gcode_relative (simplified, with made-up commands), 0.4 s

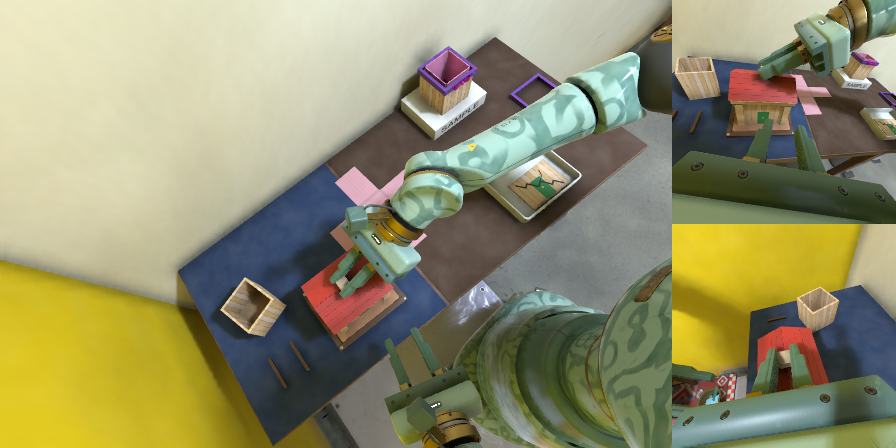R 433 247 137, 10 82 -57, 99 -12 0, 17. L 306 243 122, 83 -31 -46, -35 -93 -1, 31. Base. Camera 284 262 712, 37 -12 -92, -67 -72 -17

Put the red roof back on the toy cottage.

T1 G91 G1 X0.1 Y0.1 Z-5.2 A0.0 B0.0 C0.0 S0.0
